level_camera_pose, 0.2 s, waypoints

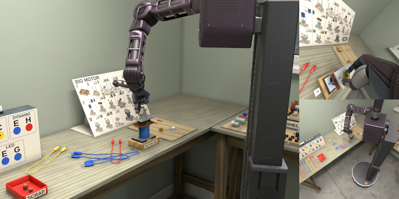R -49 424 1395, 1 100 0, 29 0 96, 8, tips 14 25 104, 13 52 105, 6 38 53, -8 36 47, -18 35 43. Base. Camera 599, 0 26 97, 100 0 0
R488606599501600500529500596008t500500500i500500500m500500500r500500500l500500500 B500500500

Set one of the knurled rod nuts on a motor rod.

R488607599501600500526500596000t501512496i502488496
